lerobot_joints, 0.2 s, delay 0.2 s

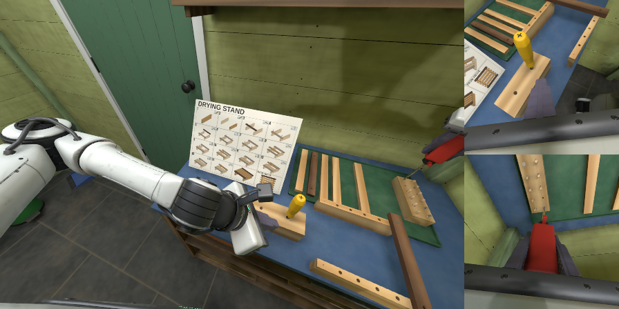R joints 95 59 -95 45 -96 73 -156, 583 -649 989, 28 -21 -93, 60 80 0, 42. L joints 83 26 -99 133 -132 56 48, 318 -85 936, 22 -59 -77, -94 -34 0, 0. Torso joints 382. Base. Head 5 45. Camera 151 7 1353, 70 6 -71, 9 -100 0
{"right_j1.pos": 95.3, "right_j2.pos": 59.4, "right_j3.pos": -94.7, "right_j4.pos": 44.8, "right_j5.pos": -96.2, "right_j6.pos": 72.6, "right_j7.pos": -156.3, "right_grip.pos": 33, "left_j1.pos": 82.5, "left_j2.pos": 26.0, "left_j3.pos": -99.4, "left_j4.pos": 132.8, "left_j5.pos": -131.7, "left_j6.pos": 55.9, "left_j7.pos": 47.7, "left_grip.pos": 0, "t1.pos": 381.9, "forward.pos": 0.0, "left.pos": 0.0, "turn_left.pos": 0.0, "pan.pos": 5.1, "tilt.pos": 44.9}

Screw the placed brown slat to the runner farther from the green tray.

{"right_j1.pos": 95.7, "right_j2.pos": 59.5, "right_j3.pos": -94.7, "right_j4.pos": 45.2, "right_j5.pos": -96.4, "right_j6.pos": 73.0, "right_j7.pos": -156.1, "right_grip.pos": 25, "left_j1.pos": 82.5, "left_j2.pos": 26.1, "left_j3.pos": -99.4, "left_j4.pos": 132.9, "left_j5.pos": -131.8, "left_j6.pos": 55.9, "left_j7.pos": 47.8, "left_grip.pos": 0, "t1.pos": 382.0, "forward.pos": 0.0, "left.pos": -0.1, "turn_left.pos": 0.0, "pan.pos": 5.1, "tilt.pos": 44.9}
